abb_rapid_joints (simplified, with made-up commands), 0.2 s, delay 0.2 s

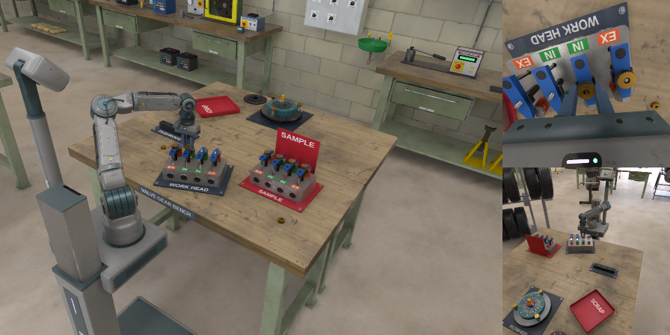R joints -61 50 -86 98 50 82 135, 543 72 1134, -1 0 -100, -22 98 0, 28. Torso joints 590. Base. Camera -642 -957 2050, 73 41 -55, 53 -85 6
MoveAbsJ [-60.9,49.8,-86.1,98.2,50.2,82.1,134.7], v10, fine, tool0;
g_MoveTo 28.3;
Set_torso [590.1];
Set_base [0.0,0.0,0.0];

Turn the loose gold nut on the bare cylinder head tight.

MoveAbsJ [-59.7,43.1,-79.0,98.0,43.4,77.0,100.3], v150, fine, tool0;
g_MoveTo 39.3;
